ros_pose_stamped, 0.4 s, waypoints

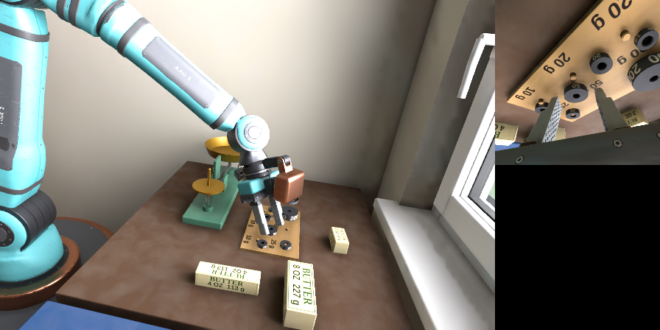R 701 229 28, 45 -13 -88, 27 96 0, 48. Camera 887 -355 435, -38 84 -39, 89 45 9
pose: {position: {x: 0.7011, y: 0.2287, z: 0.0279}, orientation: {x: 0.132, y: 0.962, z: -0.033, w: 0.238}}
gripper: {position: 0.0483}

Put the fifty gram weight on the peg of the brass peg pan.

pose: {position: {x: 0.7011, y: 0.2289, z: 0.0239}, orientation: {x: 0.132, y: 0.962, z: -0.033, w: 0.238}}
